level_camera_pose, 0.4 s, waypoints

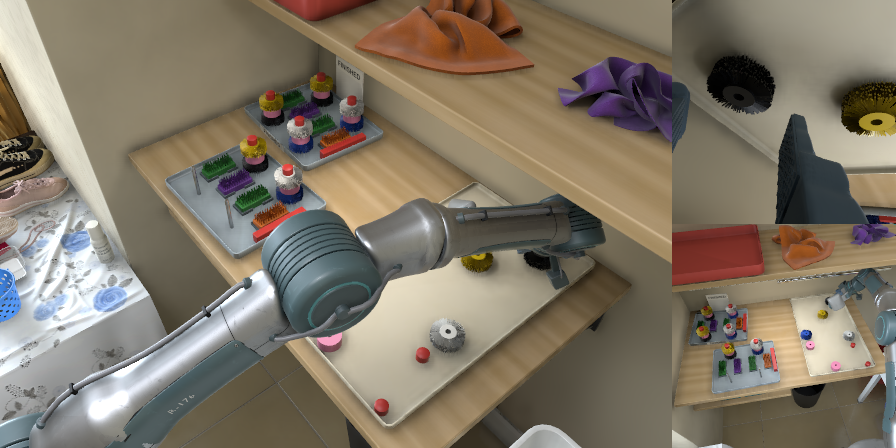R 330 749 699, 7 81 59, -99 -1 12, 63. Base. Camera 816, -1 70 71, 100 1 0
R582687425507581559401499512063 B500500500

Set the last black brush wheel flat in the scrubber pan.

R586687424507580560401500512063
